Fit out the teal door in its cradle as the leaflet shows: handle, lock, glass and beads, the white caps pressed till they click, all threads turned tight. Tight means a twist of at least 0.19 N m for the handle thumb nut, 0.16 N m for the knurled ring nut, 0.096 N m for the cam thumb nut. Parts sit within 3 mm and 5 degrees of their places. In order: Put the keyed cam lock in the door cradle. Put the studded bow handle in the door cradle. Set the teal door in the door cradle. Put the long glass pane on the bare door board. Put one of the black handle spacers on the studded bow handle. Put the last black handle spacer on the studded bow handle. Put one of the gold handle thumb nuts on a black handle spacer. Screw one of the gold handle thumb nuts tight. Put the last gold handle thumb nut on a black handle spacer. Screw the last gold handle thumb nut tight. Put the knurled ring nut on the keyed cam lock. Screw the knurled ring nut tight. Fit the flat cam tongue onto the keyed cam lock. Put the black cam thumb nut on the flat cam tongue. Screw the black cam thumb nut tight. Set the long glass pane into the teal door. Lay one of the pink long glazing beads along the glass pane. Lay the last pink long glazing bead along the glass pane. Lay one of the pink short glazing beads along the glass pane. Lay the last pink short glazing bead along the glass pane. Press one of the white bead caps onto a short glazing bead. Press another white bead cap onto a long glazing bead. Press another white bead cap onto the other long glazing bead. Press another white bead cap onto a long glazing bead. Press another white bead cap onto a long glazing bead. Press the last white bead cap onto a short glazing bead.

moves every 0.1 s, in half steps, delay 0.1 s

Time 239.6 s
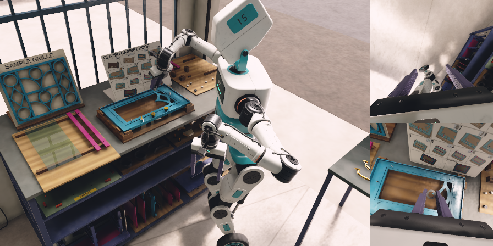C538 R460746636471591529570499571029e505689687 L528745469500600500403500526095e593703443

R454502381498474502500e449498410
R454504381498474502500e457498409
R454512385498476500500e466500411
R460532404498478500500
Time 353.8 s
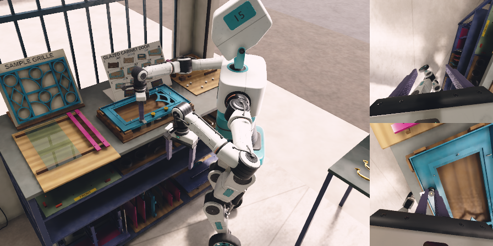C538 R448765590500600500491500600019e503710640 L501745487500600500413500550095e558702445

R500500500500610502500
R500500500502610502500
R500500502500610500500
R500500502500610500500
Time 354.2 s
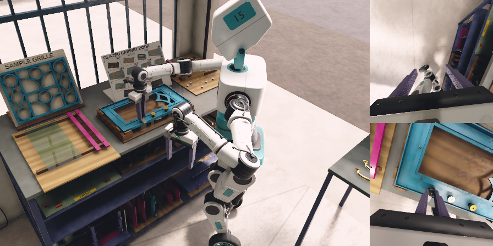C538 R448765590500600501567500574019e503711639 L501745487500600500413500550095e558702445

R500500502500610500500e502506498
R500500500500610500500
R500500500500610500510
R500500500500610500508
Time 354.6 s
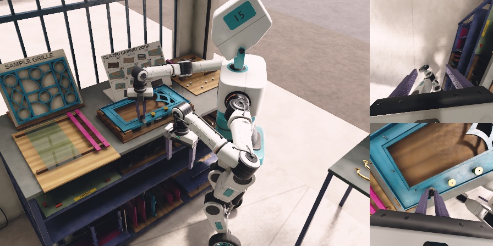C538 R448765590500600500600500500019e504713638 L501745487500600500413500550095e558702445

R500500500500604500500e502506498
R500500500500564500500
R500500500500522500500
hold
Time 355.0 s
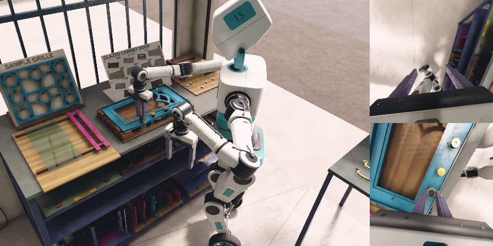C538 R448765591500600500583500444027e504715637 L501745487500600500413500550095e558702445

hold
hold
hold
R500500500500454500500
R500500500500410500500
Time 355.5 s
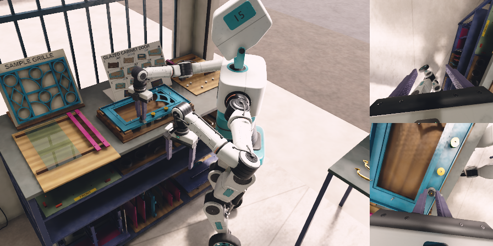C538 R448765590500600500585500447027e504715637 L501745487500600500413500550095e558702445

R500498500500394500500
R500498500500392500500
R500500500500390500500e497486507
R498500500500392500500
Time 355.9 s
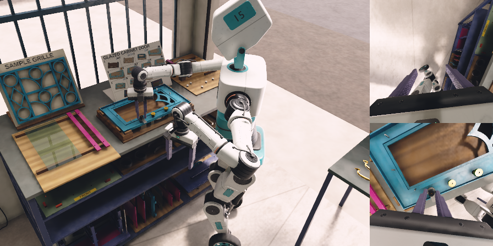C538 R448765590500600500597500524027e504714638 L501745487500600500413500550095e558702445

R498500502500392500500
R500500500500392500500
R500498500500392500500
R500498500500392498500
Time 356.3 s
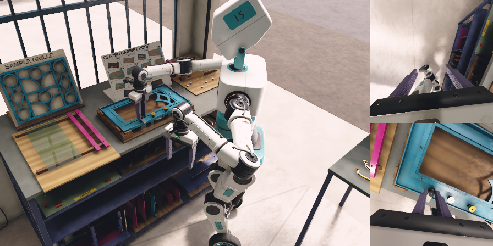C538 R448765590500600500549500587027e503712639 L501745487500600500413500550095e558702445

R500500500500392498500e499484504
R500500500500392500500
R500500500500392500500
R502500500500390500500
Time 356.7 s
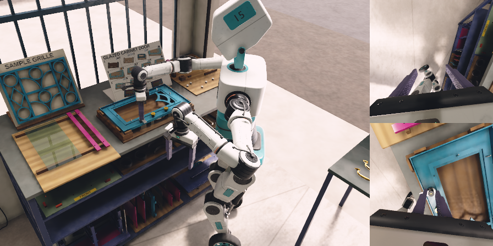C538 R448765591500600500470500595027e503709640 L501745487500600500413500550095e558702445

R500500500500390500500
R500500500500392500500
R500500500500392500500
R500500500500392500500e498490502
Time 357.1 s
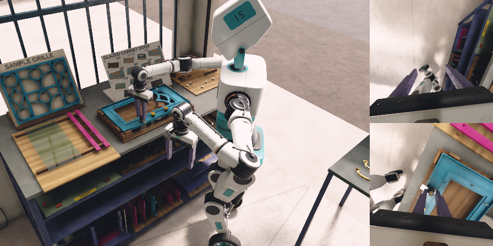C538 R448765590500600500409500542027e503708640 L501745487500600500413500550095e558702445

R500500500500392500500
R498498500500392500500
R500498500500392500500
R500500500500392500489
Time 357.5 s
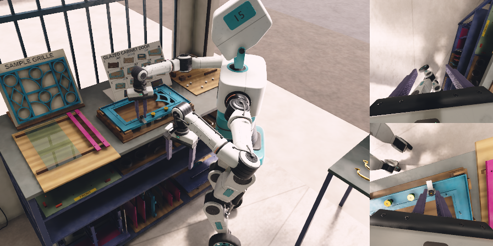C538 R448764591500600500407500463027e503707641 L501745487500600500413500550095e558702445

R500500500500392500500e498488502
R500500500500400500500
R500500500500436500500
R500500500500484500500
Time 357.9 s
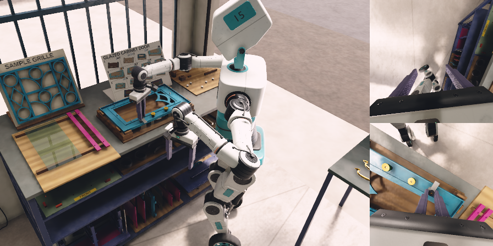C538 R448764591500600500458500409019e503705641 L501745487500600500413500550095e558702445

R500500500500542500500
R500500500500588500495
R500500500500606500500
R500500500500610500500
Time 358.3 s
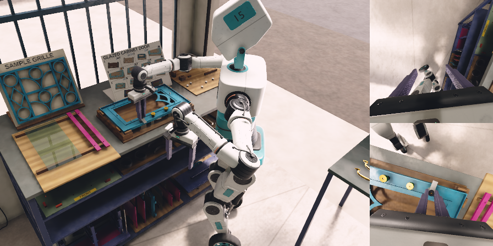C538 R448764591500600501426501433019e503706641 L501745487500600500413500550095e558702445

R500500500500610500500e500502500
R500500500500608502500
R500500500500608502500
R500500500500610500500
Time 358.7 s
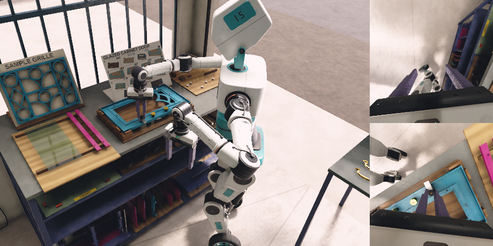C538 R448764591500600500400500508019e503707641 L501745487500600500413500550095e558702445

R498500500500610500500
R498500500500610500500e499502496
R500500500500608502500
R500500500500608502500
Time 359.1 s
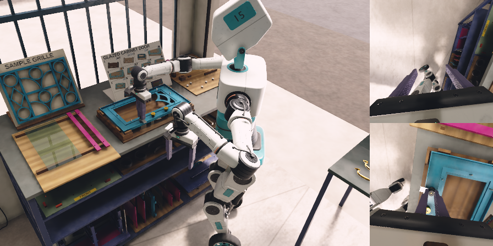C538 R448764590501600500439500579019e503708640 L501745487500600500413500550095e558702445

R498500500500610500500
R498500500500610500500e502504498
R498500500502610500500
R498500500502608500500
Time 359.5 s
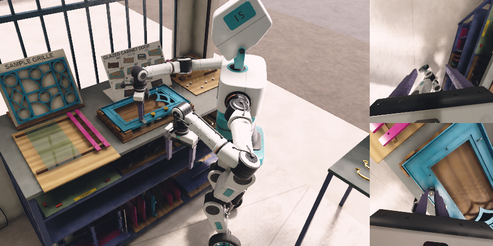C538 R448764590500600500517500599019e503710640 L501745487500600500413500550095e558702445

R500500502500608502500
R500500502500610502500e501506506
R500500502500610500500
R500500500500602500500
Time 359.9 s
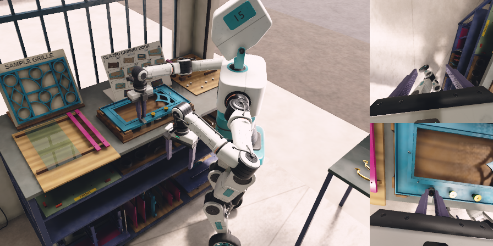C538 R448764591500600500584500555018e503712639 L501745487500600500413500550095e558702445

R500500500500564500500
R500500500500524500500
hold
hold
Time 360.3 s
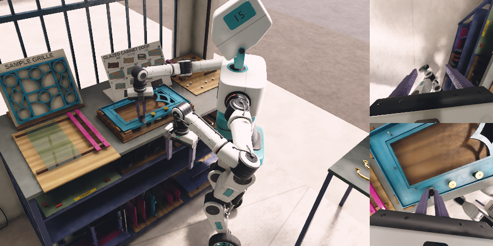C538 R448765591500600500598500519018e504713638 L501745487500600500413500550095e558702445

hold
R500500500500528500500
R500500500500554500500
R500500500500542500500
hold
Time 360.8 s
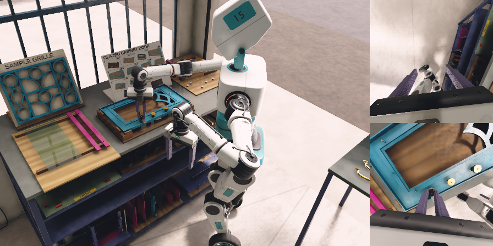C538 R448765591500600500600500500019e504713638 L501745487500600500413500550095e558702445

hold
hold
hold
R500500498500528500500
R500500498500556500500
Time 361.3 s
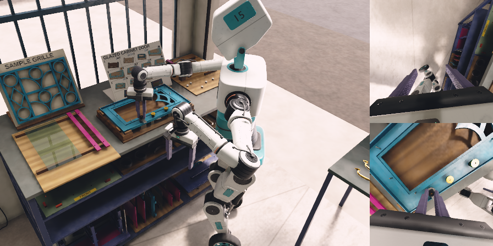C538 R448765591500600500600500494019e504714638 L501745487500600500413500550095e558702445

R500500500500566500500
R500500500500560502500e498500500
R500500500500536500500
R500500500500514500500
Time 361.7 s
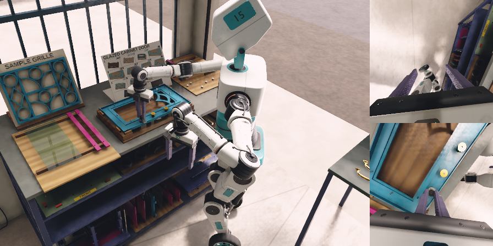C538 R448764590500600500588500452019e504714637 L501745487500600500413500550095e558702445

R500500500
hold
R500500500500498500513
hold
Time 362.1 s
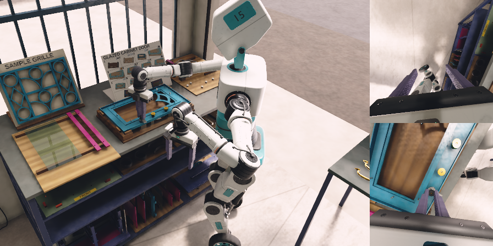C538 R448764590500600500585500447018e504714637 L501745487500600500413500550095e558702445

hold
hold
hold
hold
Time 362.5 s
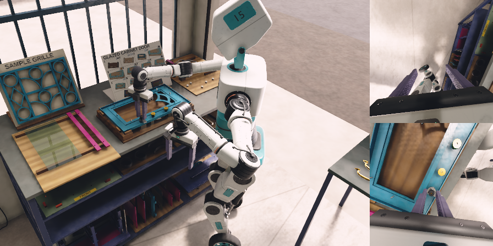C538 R448764590500600500585500447031e504714637 L501745487500600500413500550095e558702445

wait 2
R502488500500490500505
R504478497500476500500
R507482493500456500500
R510494488500438500500
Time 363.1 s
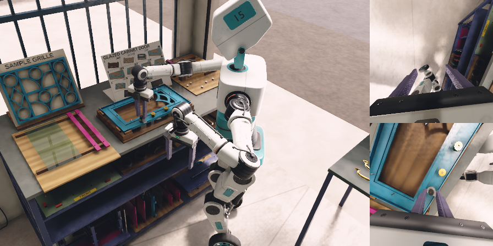C538 R448762590500600500589500455031e504713637 L501745487500600500413500550095e558702445

R511498485500426500500
R512500487500420500500
R510504488500418500500
R510508490500420498500
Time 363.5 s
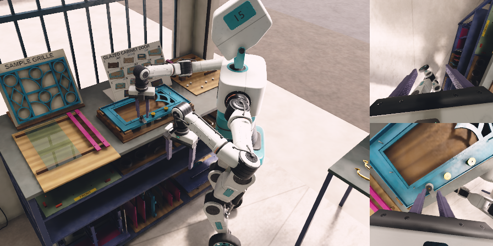C538 R451761587499600500600501506036e504713637 L501745487500600500413500550095e558702445

R508508490500428498500e498492502
R507512493500440500500
R504518497500460500500
R502524500500478500477
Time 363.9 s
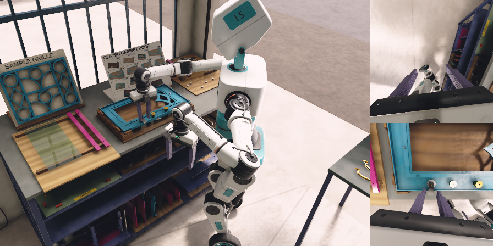C538 R452763585500600500582500557036e504712638 L501745487500600500413500550095e558702445

R500518500500490500500
hold
hold
hold
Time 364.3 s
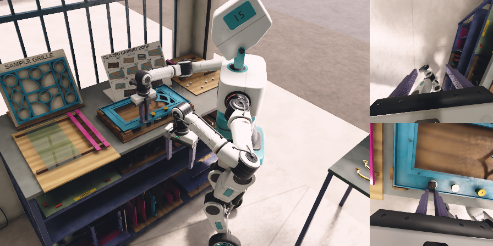C538 R453767585500600500576500566017e504714638 L501745487500600500413500550095e558702445

hold
R500500500500500500495
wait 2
R500500500500500500515 L483504518500502500532
R500496500500498500540 L462506536502502500500
R502482502500488500540 L444510554502502498500
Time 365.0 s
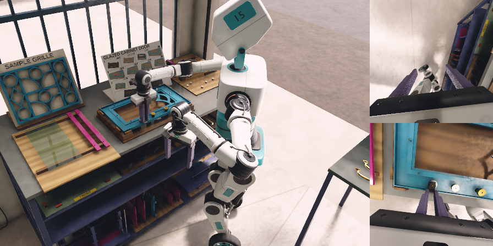C538 R453767585500600500576500566017e504714638 L498746490500600500414500551095e556702445

R506464501500474502540 L431512565502504498500
R511458504502450502540 L423512575502504500500
R516464507502430502540e496472521 L416514580504504499500
R524472507501416504540e495470536 L415514582504506499500
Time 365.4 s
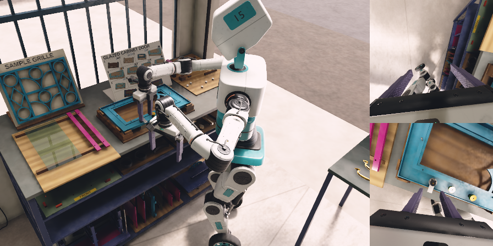C538 R454759586499600501554500584057e503711640 L483748504502600502415501553127e535698449

R531478510501412504540e501484545 L413514583504506499500
R539488511500410502540e504484550 L413514583504504501500
R543496510498410502530e504484552 L415516582504504501500
R545500511498410502500 L415514582504504501500e420494577
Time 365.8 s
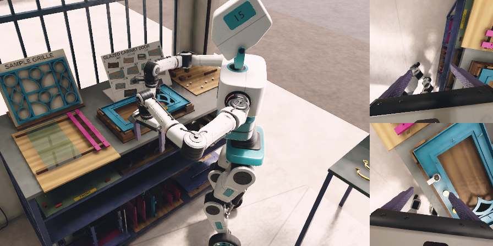C538 R462756588495600499490501599127e503706649 L464752522504600504417501556127e512697462

R545500511498412502500 L414512580502504502500e427492582
R541500510498420502500 L422512571502504502500e440498577
R536502509500430502500 L435512560504504501500e456502566
R528500507500446502500 L450508545
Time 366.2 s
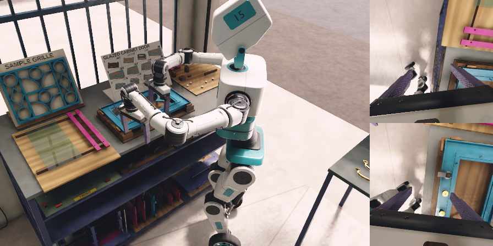C538 R471756590494600494433500574127e505706660 L447755539506600506419501558127e496696479

R519498504500464500500 L465502531502502502500
R511500502500482500500 L483500516
hold
hold
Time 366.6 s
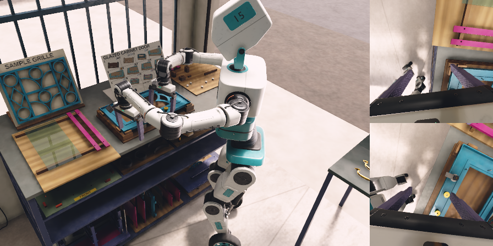C538 R474756591495600493417500556127e506707663 L441755545506600507420500560127e491696488

hold
hold
B500500505
B500500515
B500500526
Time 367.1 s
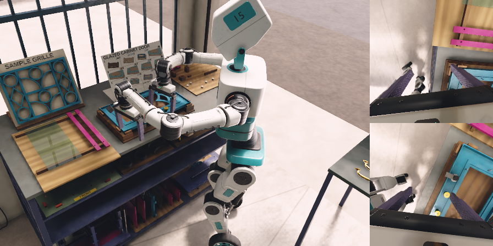C538 R474756591495600493417500556127e506707663 L441755544505600507419500559127e491696487

R500500498 L499500496 B500500536
R500500498 B500500545
B500500553
B500500561
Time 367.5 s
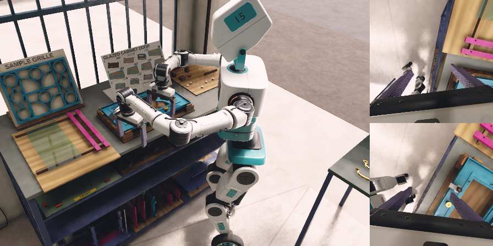C538 R474756579496600492412500547127e497707654 L445755529504600508414500550127e502696478

L502500500 B500500567
R502500498500498500500 B500500572
L502500498 B500500576
B500500579
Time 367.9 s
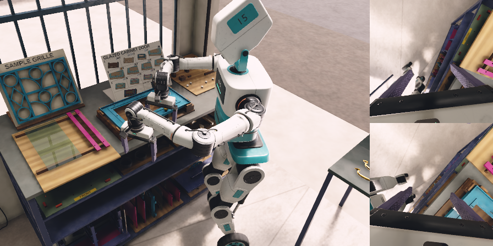C538 R476756557497600492404500528127e484707635 L458755503503600509405500532127e524696464

B500500579
B500500578
B500500576
B500500573
